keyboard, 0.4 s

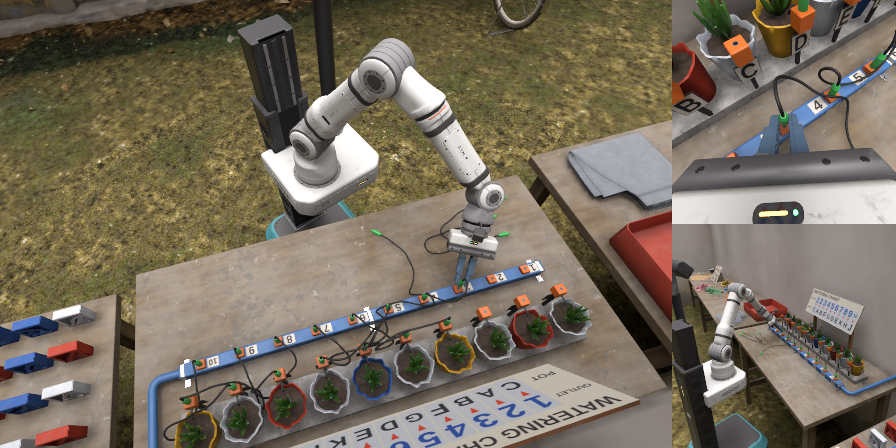R 283 881 364, -18 73 -66, -97 -1 25, 11. Base. Camera 969, -4 85 52, 100 5 0

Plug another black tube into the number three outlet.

> f1 x11
